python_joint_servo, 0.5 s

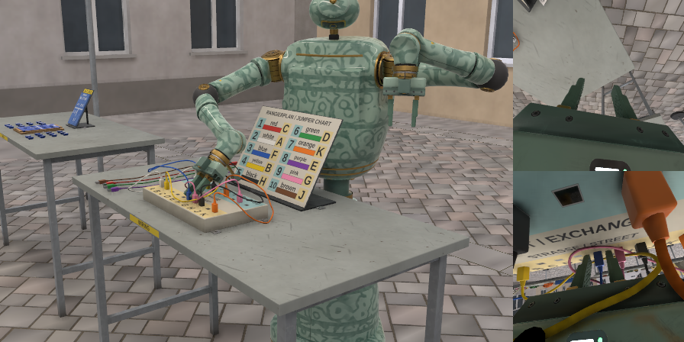R joints 77 27 -102 85 48 -82 124, 618 -181 910, 69 -23 -68, 32 95 0, 27. L joints 86 81 -62 126 138 -128 110, 373 378 1145, 16 5 -99, -35 94 -1, 50. Torso joints 381. Base. Camera 1866 924 1395, -80 -55 -24, -57 82 -1
right.servo_j([1.342, 0.463, -1.788, 1.478, 0.831, -1.437, 2.168])
right.gripper.move(0.027)
left.servo_j([1.505, 1.409, -1.079, 2.193, 2.401, -2.237, 1.923])
left.gripper.move(0.050)
torso.move(0.381)
base.move(0.000, 0.000, 0.000)

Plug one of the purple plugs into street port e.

right.servo_j([1.442, 0.551, -1.755, 1.721, 1.034, -1.618, 2.222])
left.servo_j([1.502, 1.409, -1.079, 2.194, 2.396, -2.233, 1.921])
torso.move(0.382)
